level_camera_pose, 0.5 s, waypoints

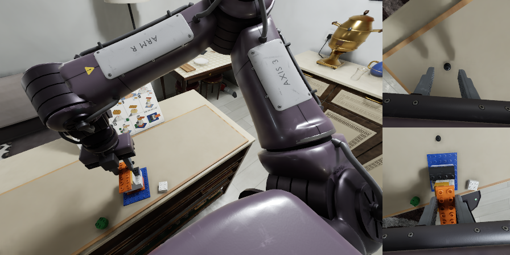R -203 394 199, 0 100 0, 94 0 35, 31. L -573 526 -2, 0 100 0, 3 0 100, 43. Base. Camera 581, 0 73 68, 100 0 0
R449598300500600500594500535031 L357631250500600500503500600043 B500500500

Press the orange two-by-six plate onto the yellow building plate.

R448602297500600500594500533000 B499501500
